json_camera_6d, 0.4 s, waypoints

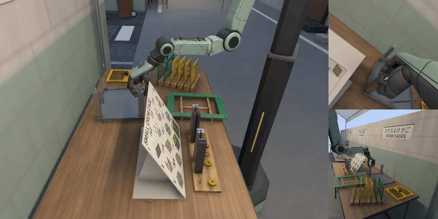R -122 -83 1175, 0 84 54, -100 2 -3, 27, tips 19 30 149, 31 76 150, 8 77 150, -13 51 67. Base. Camera 737, 3 -84 -55
{"arm": {"position": [-0.122, -0.083, 1.175], "rotation": [0.034, 0.543, -0.839, -0.999, 0.018, -0.029], "gripper": 0.027, "thumb": [0.019, 0.030, 0.149], "index": [0.031, 0.076, 0.150], "middle": [0.008, 0.077, 0.150], "ring": [-0.013, 0.051, 0.067]}, "base": [0.000, 0.000, 0.000]}

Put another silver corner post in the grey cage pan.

{"arm": {"position": [-0.118, -0.116, 1.153], "rotation": [0.034, 0.543, -0.839, -0.999, 0.018, -0.029], "gripper": 0.053, "thumb": [0.019, 0.017, 0.149], "index": [0.031, 0.092, 0.150], "middle": [0.008, 0.092, 0.150], "ring": [-0.013, 0.050, 0.073]}, "base": [0.000, 0.000, 0.000]}
